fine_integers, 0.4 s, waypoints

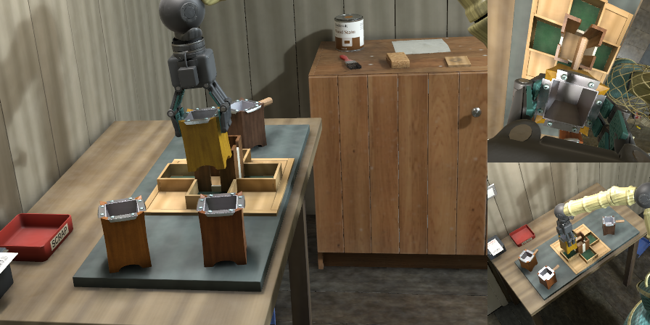R 742 -249 196, -7 3 -100, -96 27 8, 80. Camera 775 1277 727, -7 -92 -38, -99 10 -8
74169,-24893,19570,18647,-24747,-994,7954

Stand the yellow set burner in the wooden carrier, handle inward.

74150,-25265,16686,18521,-24810,-880,6793
